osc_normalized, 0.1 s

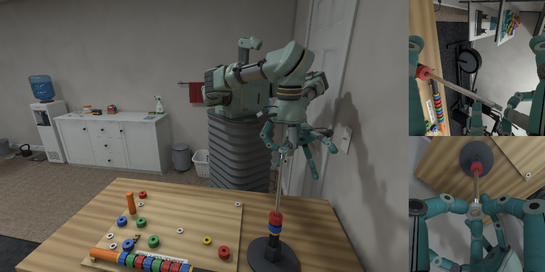R 613 -325 418, 0 0 -100, -87 49 0, 20, tips 0 -20 132, 15 8 132, -15 9 132. L 643 -246 372, 71 -50 -50, 64 16 75, 142, tips 0 82 147, 71 -41 147, -71 -41 147. Base. Camera 968 -763 671, -82 44 -35, 48 87 -4

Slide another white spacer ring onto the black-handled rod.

[-0.003, -0.004, -0.031, 0.000, 0.000, 0.000, 0.92, 0.000, 0.000, 0.000, 0.000, 0.000, 0.000, 0.000, 0.000, 0.000, 0.000, 0.000, 0.000, 0.000, 0.000, 0.000, -1.00, 0.000, 0.000, 0.000, 0.000, 0.000, 0.000, 0.000, 0.000, 0.000, 0.000, 0.000, 0.000]
